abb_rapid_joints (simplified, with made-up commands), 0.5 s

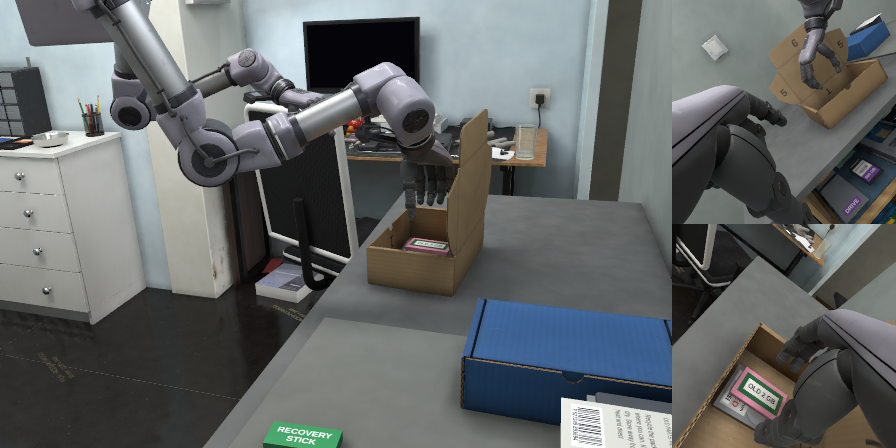R joints 17 -3 94 26 -87 -50, 533 -161 950, 1 1 -100, 59 81 1, 64, tips 15 5 125, 24 84 126, 5 84 125, -14 84 122, -36 84 110. L joints -16 23 129 60 -59 -38, 405 191 1012, 27 -33 -91, -58 69 -43, 71, tips 15 12 123, 26 -105 125, 5 -44 75, -11 -40 66, -27 -38 59. Torso joints 666. Base. Camera 208 -1148 1297, 16 93 -34, 98 -19 -5
T_ROB_R: MoveAbsJ [17.3,-3.3,93.8,26.3,-87.0,-49.6], v10, fine, tool0;
T_ROB_R: g_MoveTo 63.5;
T_ROB_R: Set_thumb [14.8,5.1,124.8];
T_ROB_R: Set_index [23.8,83.6,125.7];
T_ROB_R: Set_middle [5.0,83.7,125.2];
T_ROB_R: Set_ring [-14.1,83.8,121.7];
T_ROB_R: Set_little [-35.8,83.7,109.7];
T_ROB_L: MoveAbsJ [-15.5,23.0,129.2,59.8,-58.9,-38.4], v10, fine, tool0;
T_ROB_L: g_MoveTo 71.3;
T_ROB_L: Set_thumb [15.3,12.2,123.0];
T_ROB_L: Set_index [25.8,-104.6,124.6];
T_ROB_L: Set_middle [5.0,-43.7,74.6];
T_ROB_L: Set_ring [-11.3,-40.2,65.9];
T_ROB_L: Set_little [-27.0,-37.6,59.3];
Set_torso [666.2];
Set_base [0.0,0.0,0.0];

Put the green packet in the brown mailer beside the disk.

T_ROB_R: MoveAbsJ [2.2,20.8,111.3,48.3,-85.0,-42.1], v300, fine, tool0;
T_ROB_R: g_MoveTo 58.8;
T_ROB_R: Set_thumb [14.8,9.8,124.8];
T_ROB_R: Set_index [23.6,83.6,124.9];
T_ROB_R: Set_middle [5.0,83.2,125.2];
T_ROB_R: Set_ring [-14.0,84.6,121.3];
T_ROB_R: Set_little [-35.7,83.7,109.7];
T_ROB_L: MoveAbsJ [-15.5,22.9,129.2,59.7,-59.0,-38.5], v10, fine, tool0;
T_ROB_L: g_MoveTo 71.5;
T_ROB_L: Set_thumb [15.3,12.5,122.6];
T_ROB_L: Set_index [26.3,-105.5,124.7];
T_ROB_L: Set_middle [5.0,-43.2,73.8];
T_ROB_L: Set_ring [-11.2,-40.2,65.8];
T_ROB_L: Set_little [-26.9,-37.6,59.3];
Set_base [0.1,0.0,0.0];
